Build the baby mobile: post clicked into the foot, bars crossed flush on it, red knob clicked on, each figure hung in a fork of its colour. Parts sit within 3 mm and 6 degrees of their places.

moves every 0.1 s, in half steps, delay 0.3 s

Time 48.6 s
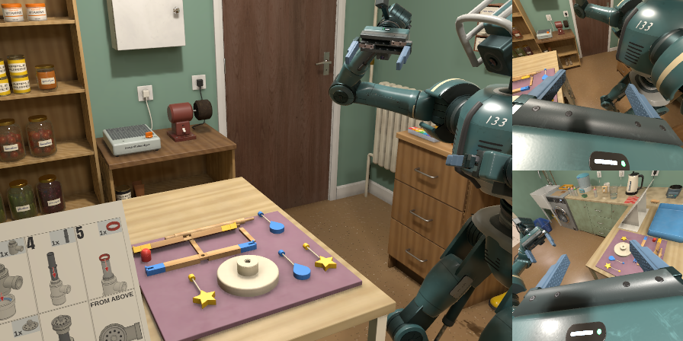C521 R566546537456540420412495546110e567579626 L605585470492530595597524501110e659625411

hold
B500499501
B502496503
B504492505
B505488508
B507484511
B509481514
B510478516
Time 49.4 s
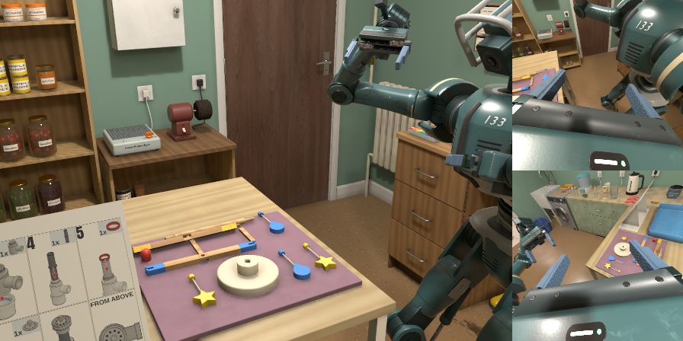C521 R564546538457540419411495545110e564579628 L604585471491530595597524502110e659625414

B511474518
B513471520
B514469521
B515468523
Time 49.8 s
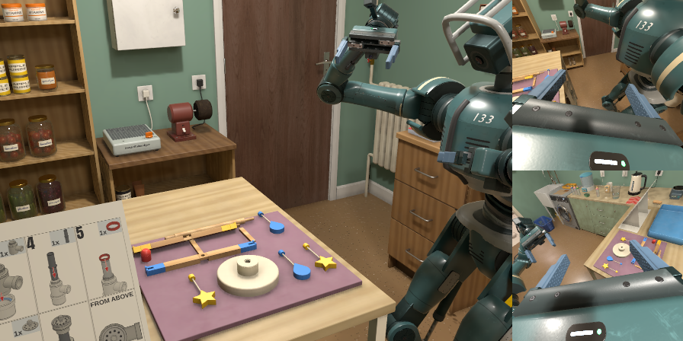C521 R558546541460540417409495541110e554579631 L601585476486530594597524506110e659625423

B516466524
B517464525
B517463526
B518463527
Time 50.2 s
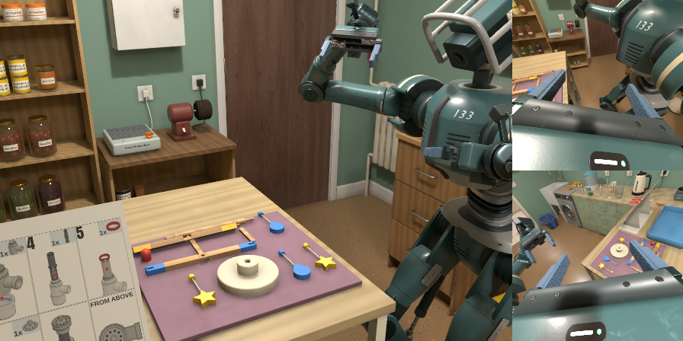C521 R550546546465540415407495536110e542579635 L597585484481530593596524512110e658625432

B518462527
B517463526
B517463526
B516464525
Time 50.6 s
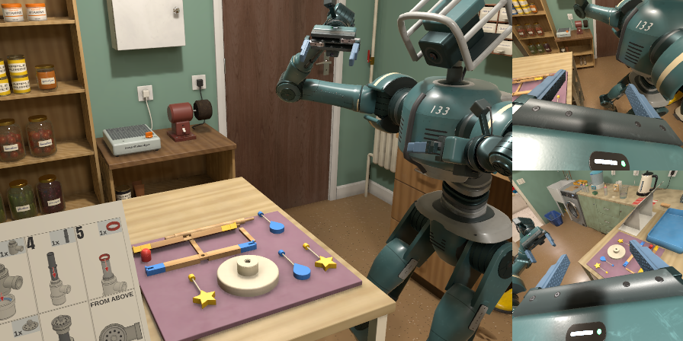C521 R538546551473540412404495527110e519579640 L590585494472530591595524521110e654625449

B516466524
B515468522
B514470521
B512473520
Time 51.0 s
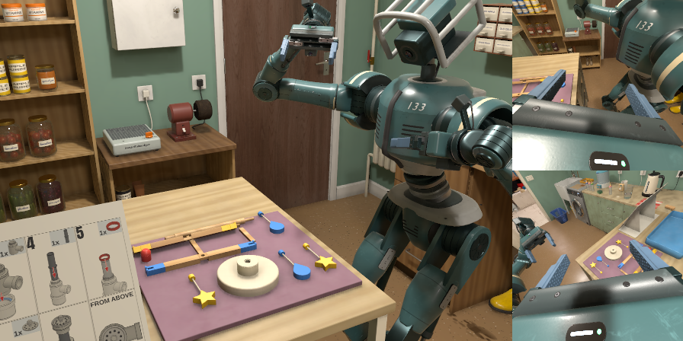C521 R526546556480540410402495520110e501579642 L582585502465530589593524528110e650625463

B511476518
B510478515
B508481512
B507485510
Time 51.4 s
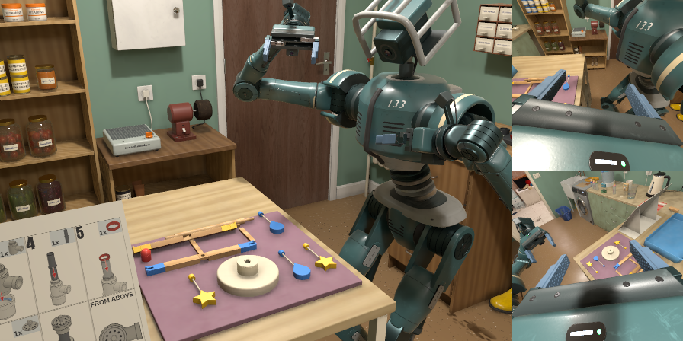C521 R516546558486539409401495514110e486579643 L576585509460530587591524534110e647625473

B505490508
B503494505
B501497502
hold
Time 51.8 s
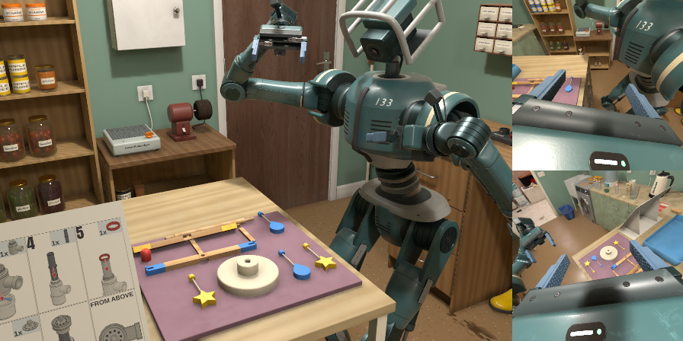C521 R511546560489539409401495510110e478579643 L572585512457530585590524537110e644625478

hold
hold
hold
hold
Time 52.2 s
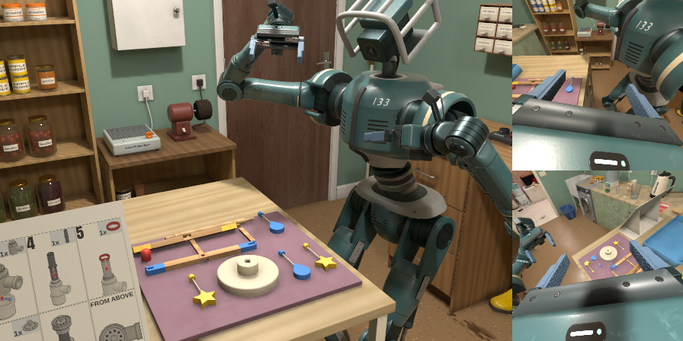C521 R510546560490539409401495509110e478579643 L572585513456530585589524538110e644625479

R491512495501504498460 L489506503501496498460
R479528487503508497460 L473512506499488496460
R463548479506514494460 L451522509499480491460
R449566470507520492460 L432532513497472489460
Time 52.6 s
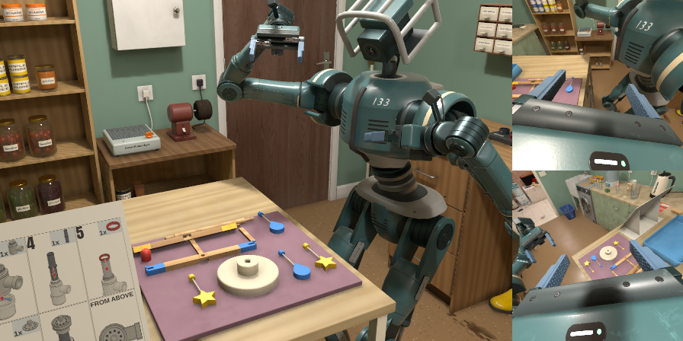C521 R510546559489539409401495510110e478579643 L571585513456530585589524538108e644625479

R440578465508522490460 L422536514498468487461
R438582465508524488466 L415538514498466487500
R438582465508524490500 L415540514498464487500
R438582465509524490500 L415540514498464487500
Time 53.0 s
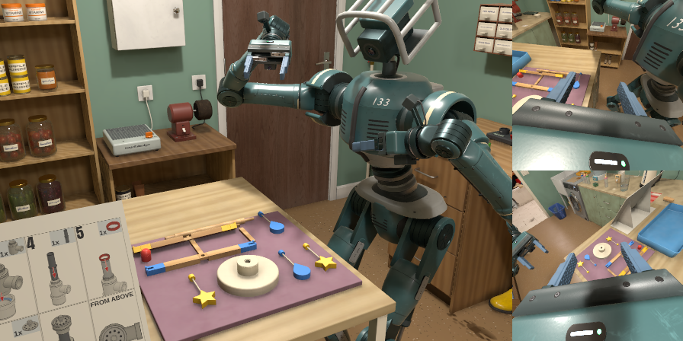C521 R499560553479545413403501523071e477586644 L557592515443535574582518554068e645622478

R438584465510524489500 L416540512498464487500
R436584464508526488500 L416540512498464487500e440498484
R438582465508526490500 L418540513499464485500e422512489
R440582465508524490500 L420540513499464485500e411518496
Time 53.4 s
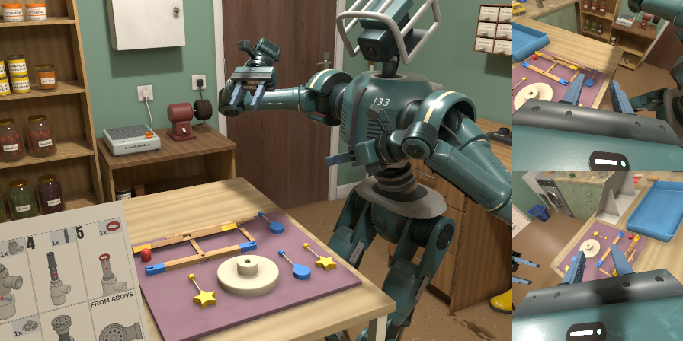C521 R485578545468553422409506541046e477594642 L539601519430543557567511574047e639617474

R440582465509524490500 L422538512498466487500
R437582467509524490500 L429534510497468489500
R440584465508524490500 L447526508499476491500
R440582465508524490500 L466516506498484493500
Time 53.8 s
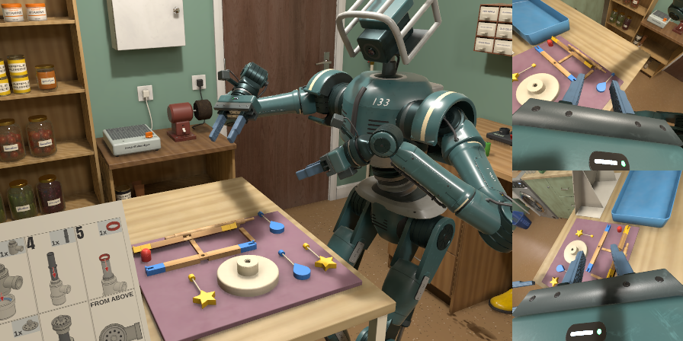C521 R471597537459561432419510558046e478601637 L522610522423551538547506588047e621621473

R440582465508524488500 L484508503
R440580465508526488500 L494502500500496500500
R440582465509526490500
R440580465509524490500
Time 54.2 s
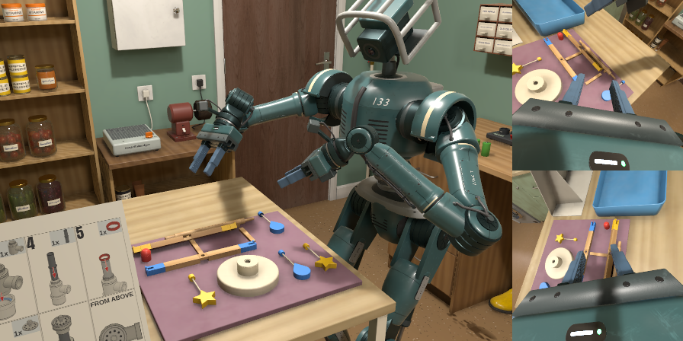C521 R458615530453569445432512572046e480607629 L513614523422556528536505593047e610623475

R444576467508522490500
R449570470507520492500
R461552477504516493500
R475532485501512496500
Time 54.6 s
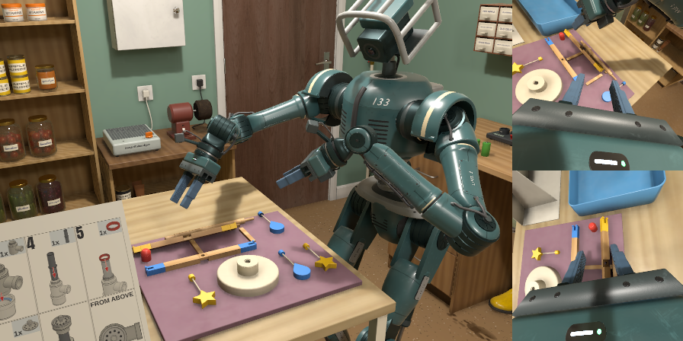C521 R445634523450576459448511584046e483610617 L513614523421555527535504594047e610623475

R487512494501506498500
R497502497
hold
hold
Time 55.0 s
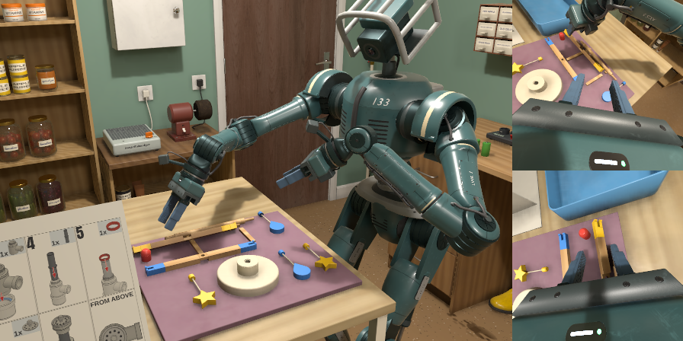C521 R439642519450579466456510589046e486610609 L513614523421555527535504593047e610623475

hold
R496508499
R492520497
R489534494
R486540491501500498500
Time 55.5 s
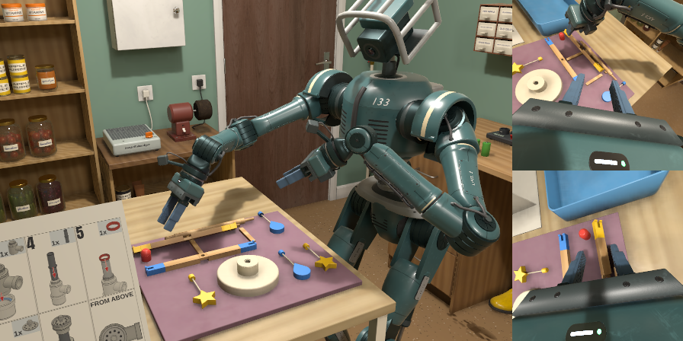C521 R439642519450579466456511589046e486610609 L513614523421555527535504593047e610623475

R486538491
R489530494
R492520497
R494510498
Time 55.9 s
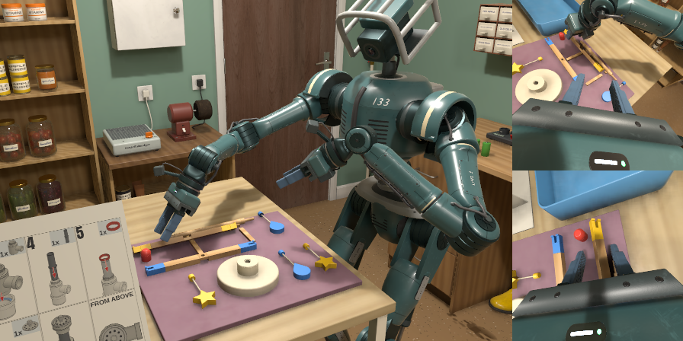C521 R436650517451580466456510589046e487612607 L513614523421555527535504593047e610623475

R499504497
hold
R500500500
hold
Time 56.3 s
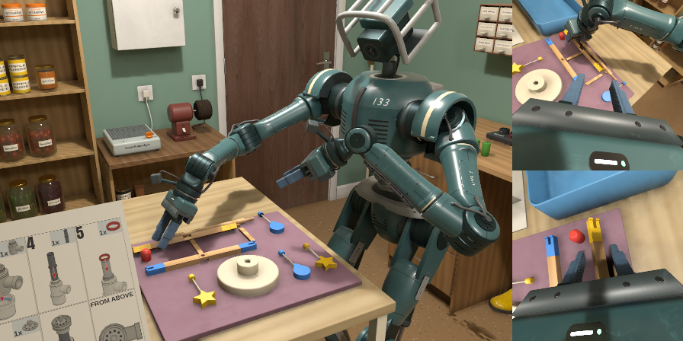C521 R435653517450580466456511589046e488613606 L513614523421555527535504593047e610623475

R500500500500500500460
R500500500500500500460
R500500500500500500460
hold
hold
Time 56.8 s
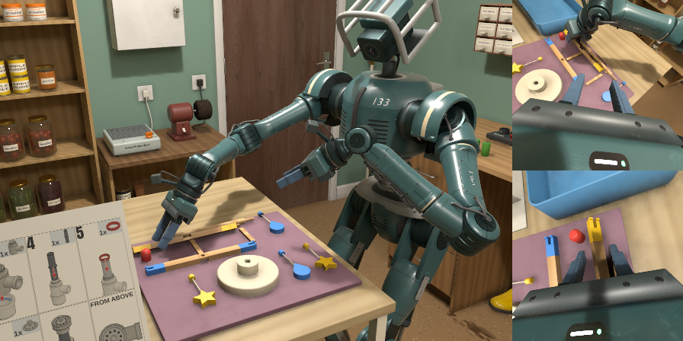C521 R435653517450580466456511589036e488613606 L513614523421555527535504593047e610623475

hold
R500496500
R500484500
R504472499502500501500
R522464499506500502500
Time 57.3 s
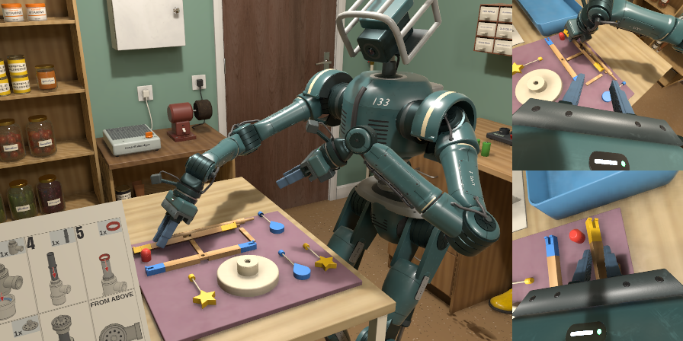C521 R435653517450580466456511589023e488613606 L513614523421555527535504593047e610623475

R543466497511502506500
R563484494518502508500
R570504492520500509500
R552520494515500507500
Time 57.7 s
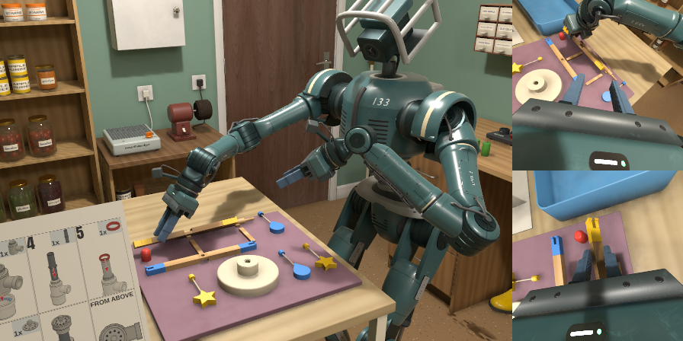C521 R438647517449580468456507589023e488610605 L513614523421555527535504593047e610623475

R528530497509500503500e508504490
R511526499e501496496
R503514499e497492501
R499506502
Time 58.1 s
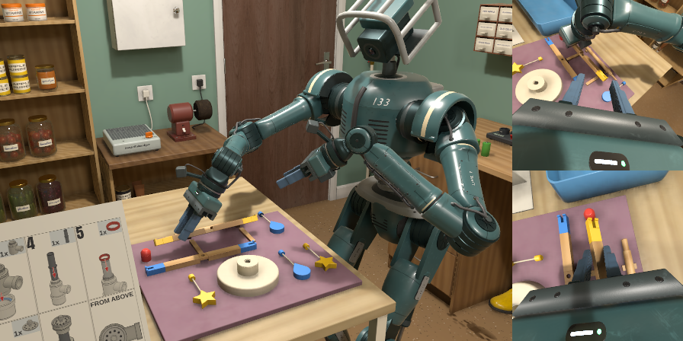C521 R450648515445580478456495590023e490611602 L513614523421555527535504593047e610623475

hold
hold
hold
hold
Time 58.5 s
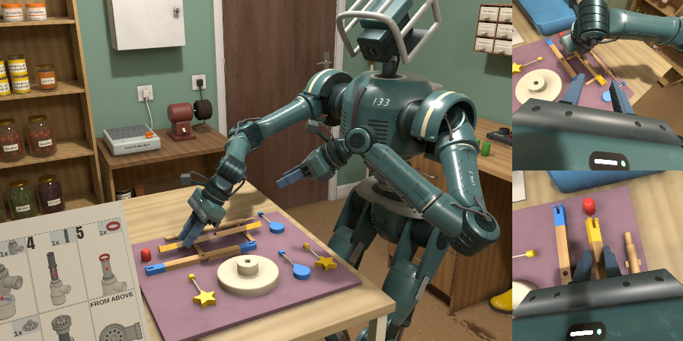C521 R451652515444580479456493590023e489610601 L513614523421555527535504593047e610623475

hold
R500502500
hold
hold
R500502500500500500524
hold
R500502500
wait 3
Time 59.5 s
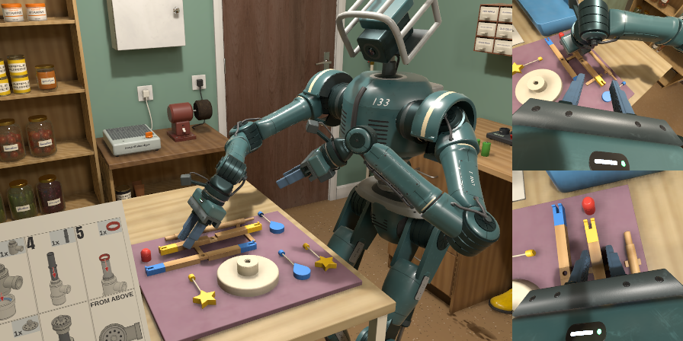C521 R451652515444580479456493590040e489610601 L513614523421555527535504593047e610623475

R502494501
R506486502
R511474506
R516462514497500501500
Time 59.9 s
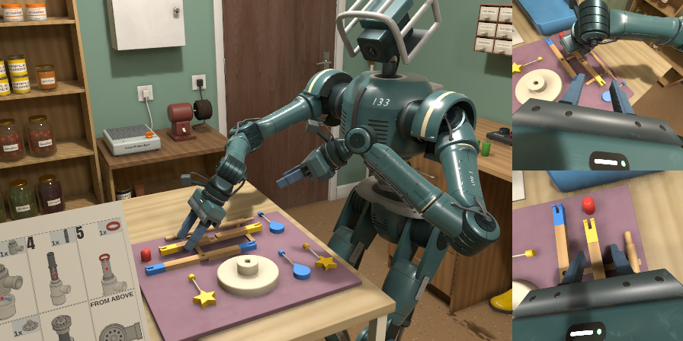C521 R451652515444580479456493590047e489610601 L513614523421555527535504593047e610623475

R516458528496500501491
R514462547494500500500
R513478561492502499500
R513498570492502497500
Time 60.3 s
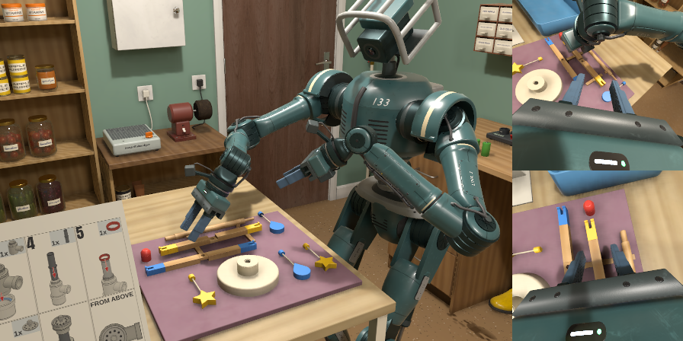C521 R454644519444580477456494590046e487609606 L513614523421555527535504593047e610623475

R511510561496500499500
R509514543
R507510523501500498500
R503506509
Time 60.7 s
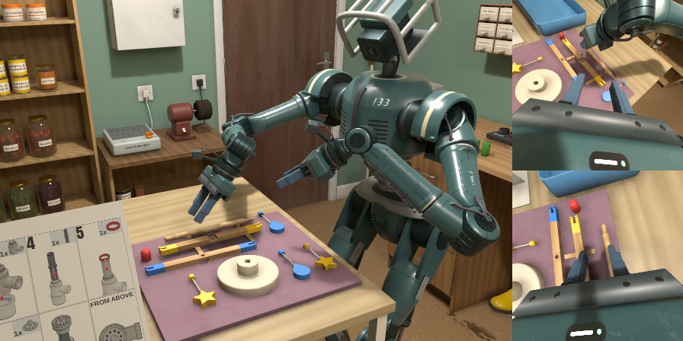C521 R457642532444578473457499590038e482611621 L513614523421555527535504593047e610623475

hold
hold
hold
hold
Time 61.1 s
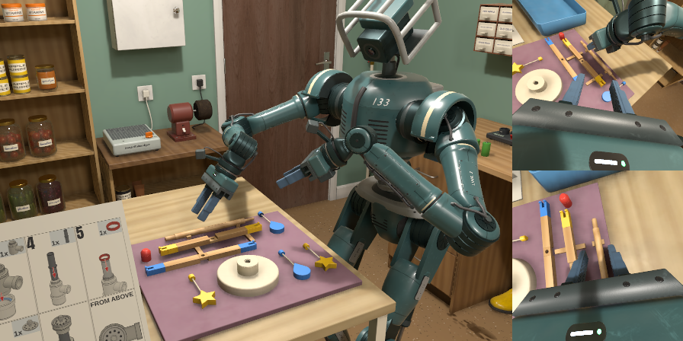C521 R458643536445579474457500590038e482612624 L513614523421555527535504593047e610623475

hold
hold
R500498500
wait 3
R497510497
R491520495
R487532496498500499500
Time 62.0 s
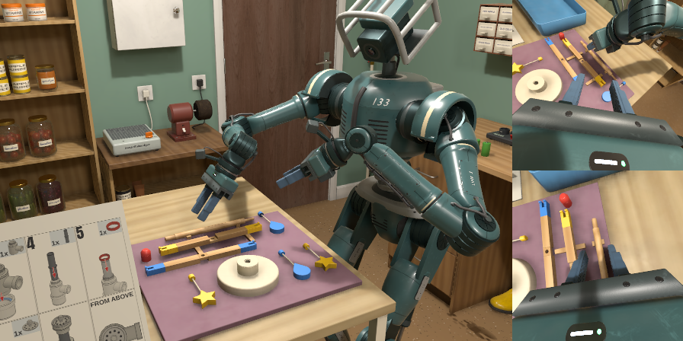C521 R458643535445579474457500590038e482612624 L513614523421555527535504593047e610623475

R485536495
R485534495
R489526494
R493520496
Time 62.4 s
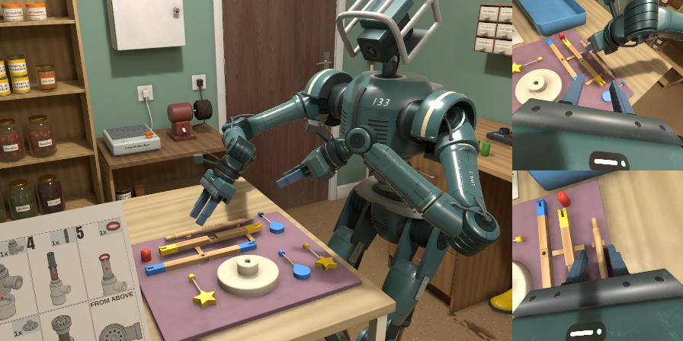C521 R456648535445579473457500590038e483614624 L513614523421555527535504593047e610623475

R497512497
hold
R498500499
hold
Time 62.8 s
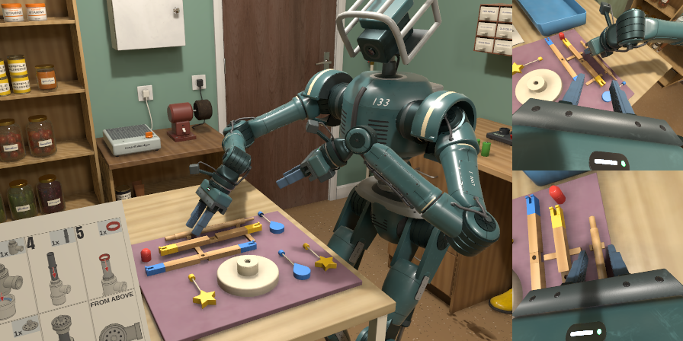C521 R454654534445579473457500590038e483616623 L513614523421555527535504593047e610623475

R500500500
R500500500500500500462
hold
hold
hold
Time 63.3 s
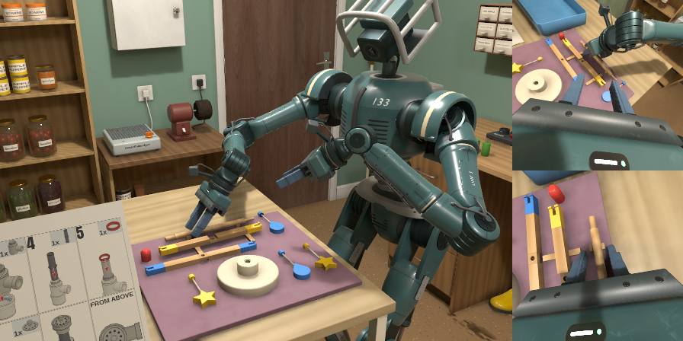C521 R453654533445579473457500590037e483616623 L513614523421555527535504593047e610623475

hold
hold
R500498500
R500488500
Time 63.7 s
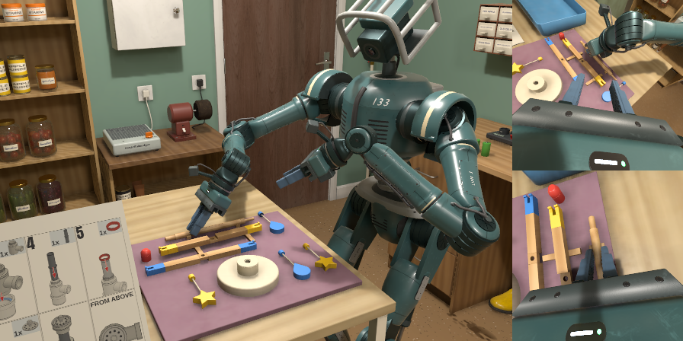C521 R453654533445579473457500590014e483616623 L513614523421555527535504593047e610623475

R500474500
R499462497497504495500
R496456492497508491500
R490458486495512484500
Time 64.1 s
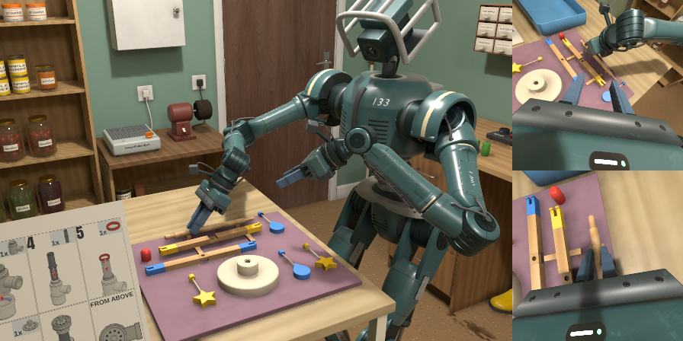C521 R453652533445579473457500590014e483615623 L513614523421555527535504593047e610623475

R487468481493516477500
R486474479490518473500
R489478477488520473500
R493478477489520471500
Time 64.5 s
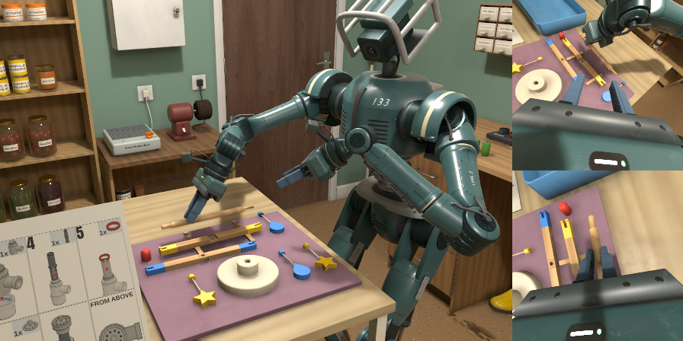C521 R451643531452584474465509593014e483611618 L513614523421555527535504593047e610623475

R496476475490520472500
R501478473490520473500
R508478471488520473500
R514478471488520473500
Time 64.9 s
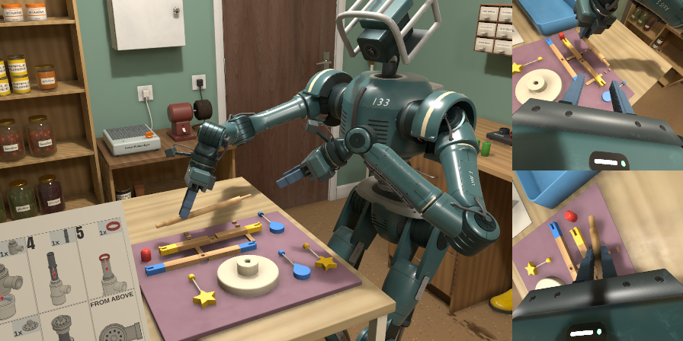C521 R450639526466590473481521596014e484608613 L513614523421555527535504593047e610623475

R518478470488520473500
R525478470488520473500
R532478468489520471500
R536476468489520471500
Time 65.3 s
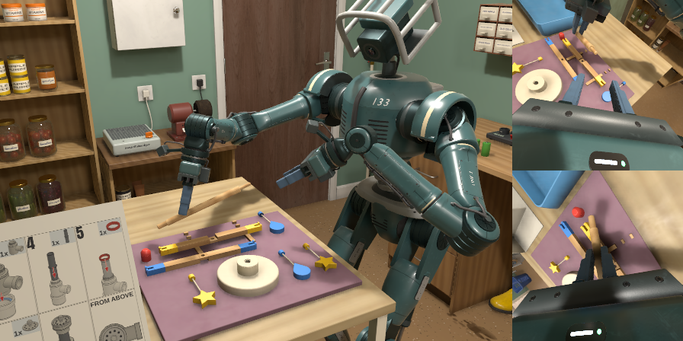C521 R452633519483593469504532595014e487604603 L513614523421555527535504593047e610623475

R540476467488520473500
R540478467490520473500
R541480465490520472500
R540480467490520472500
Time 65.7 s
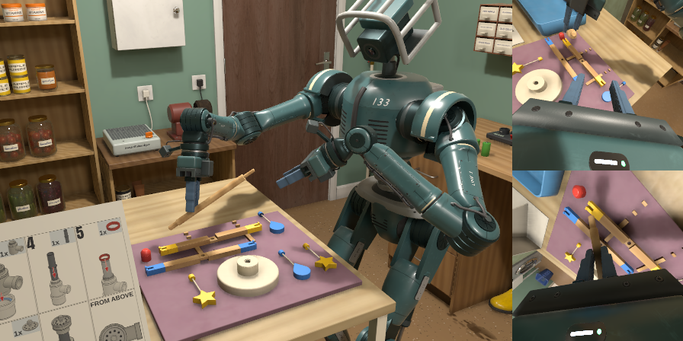C521 R459629513496593463523537590014e488602599 L513614523421555527535504593047e610623475

R538480468490520472500
R535480470490520472500
R531482470490520472500
R529486470491520470500
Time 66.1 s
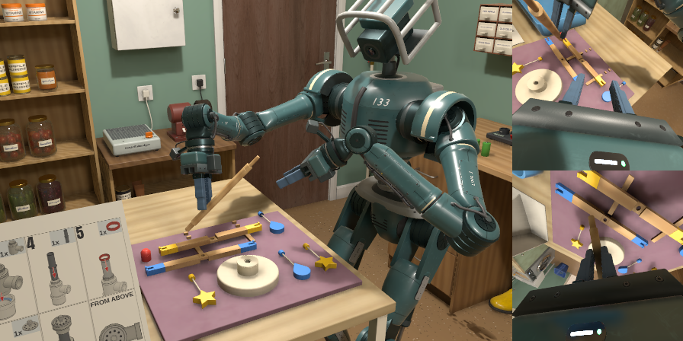C521 R469624504511589455547535581014e492601593 L513614523421555527535504593047e610623475

R527488469493520470500
R530490468492520472500
R529492470492522472500
R532496468492522472500
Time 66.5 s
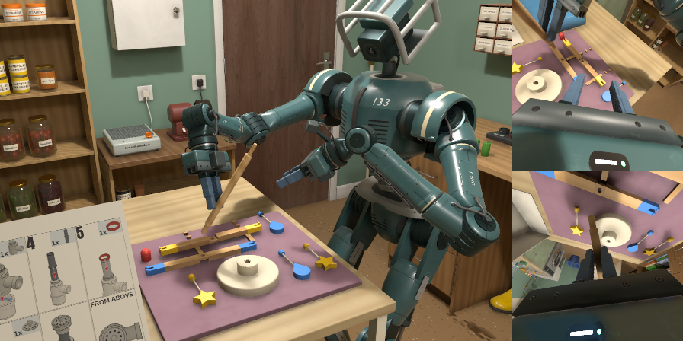C521 R475620498522582447566527570014e494601590 L513614523421555527535504593047e610623475

R534500467490520472500
R539506466491518470500
R543510466490518472500
R540518469493516477500
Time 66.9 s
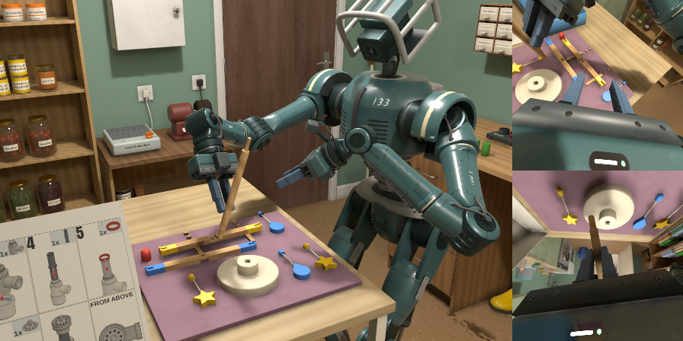C521 R482620491529573438581515556014e497605588 L513614523421555527535504593047e610623475

R531524477494514481500
R520522485496508488500
R508518494
R503510499
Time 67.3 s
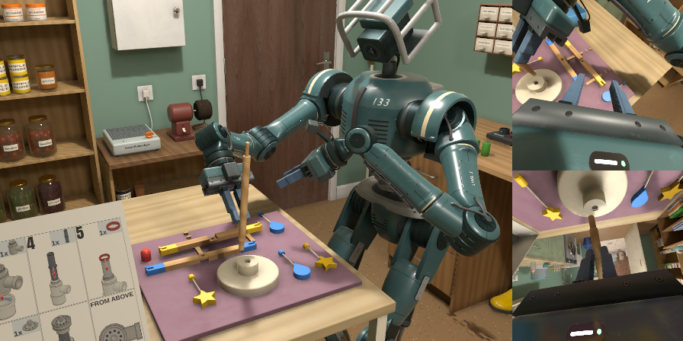C521 R491623484534563430589502545014e501613587 L513614523421555527535504593047e610623475

R500504500500500500500
hold
R500500500
hold
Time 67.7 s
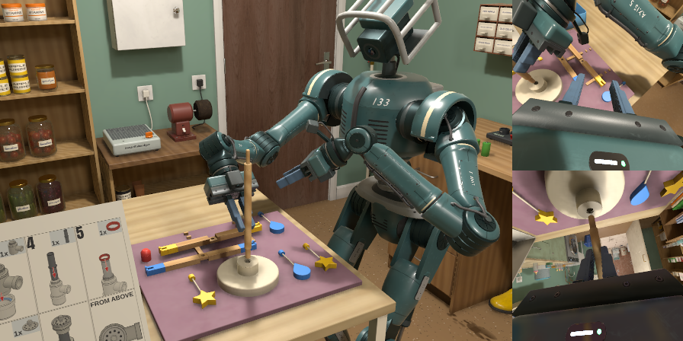C521 R492626483534562429590500544014e501615587 L513614523421555527535504593047e610623475

hold
R500502500
R499504502
R499510502499502497500
R497514503
R497518501
R500522500e509512499
R502528501
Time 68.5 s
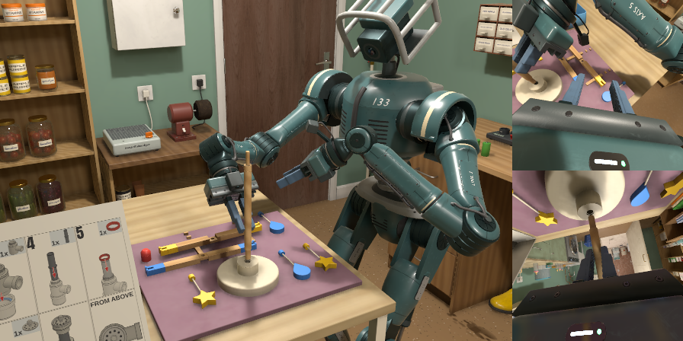C521 R492627483534561429590500543014e502617588 L513614523421555527535504593047e610623475

R500530500
R500524500
R501518498
R501520498
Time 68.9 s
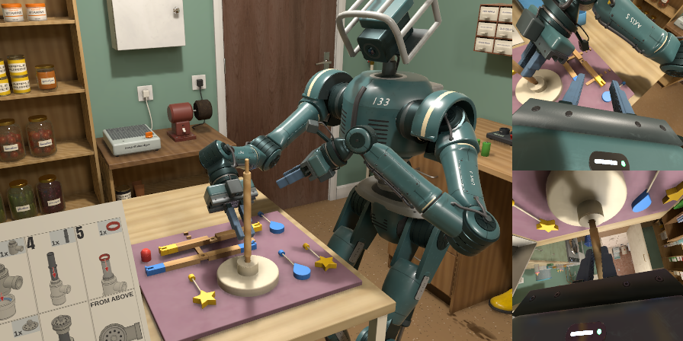C521 R492632484535561429590500543014e503619588 L513614523421555527535504593047e610623475

R500526500
R501528498
R501528498506500502500
hold
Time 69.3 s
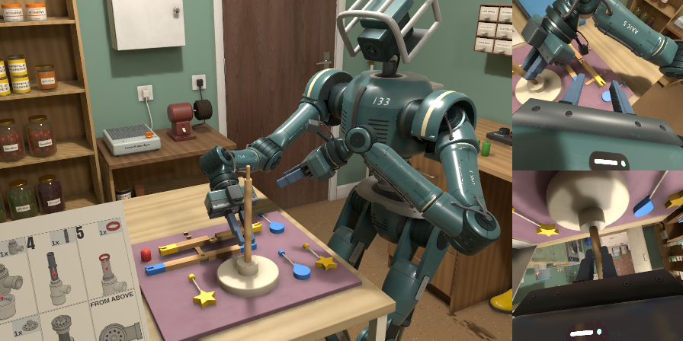C521 R492635484535560428590500543015e503621589 L513613524421555527535505593047e610623475

hold
R501518498
R500508500
R500502500
R500498500
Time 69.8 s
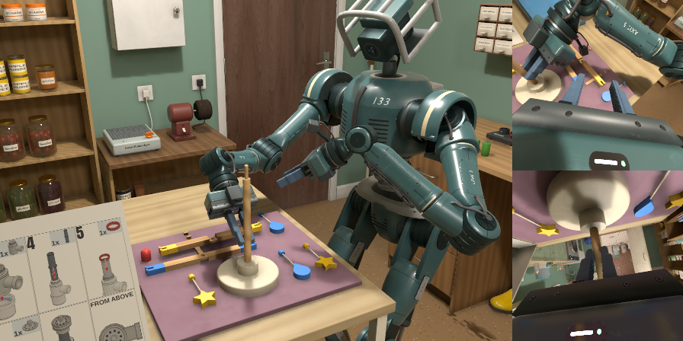C521 R492635484535559427590501543014e503621589 L513614524421555527535505593047e610623475

hold
hold
hold
hold
